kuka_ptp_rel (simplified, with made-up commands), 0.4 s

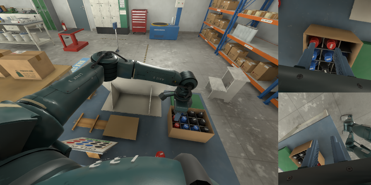R joints 112 82 -92 124 -76 105 -47, 331 -350 325, 0 0 -100, -100 0 0, 27. L joints 87 10 -100 83 -91 77 -7, 464 -23 146, 0 -6 -100, 98 18 -1, 42. Torso joints 453. Base. Head 23 43. Camera 106 32 586, 68 28 -68, 39 -92 0

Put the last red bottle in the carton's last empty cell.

R: PTP_REL {A1 -0.06, A2 0.06, A3 -0.04, A4 -0.03, A5 -0.06, A6 -0.06, A7 -0.10}
L: PTP_REL {A1 -2.09, A2 16.50, A3 0.14, A4 26.98, A5 -1.54, A6 -10.98, A7 -13.54}
